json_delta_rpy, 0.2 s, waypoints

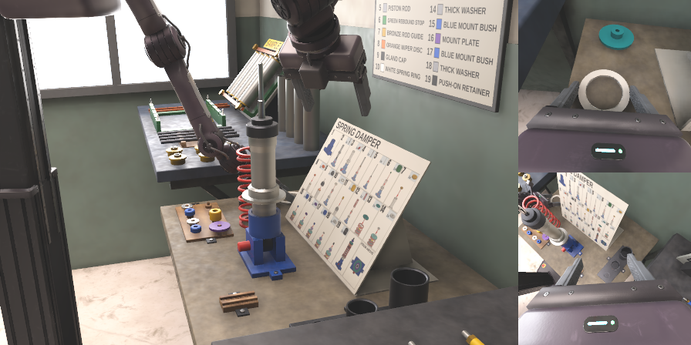R 545 -314 412, 29 52 -80, 87 -49 0, 83. L 510 342 15, 76 20 -62, 26 -97 0, 93. Base. Camera 424 -1138 575, 0 95 -31, 100 -1 -3

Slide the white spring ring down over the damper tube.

{"right": {"position": {"x": -0.2, "y": 0.3, "z": 0.2}}, "left": {"position": {"x": 0.1, "y": 0.3, "z": 4.9}, "rotation": {"roll": 0.1, "pitch": 0.0, "yaw": 0.2}, "grip": 0.75}}
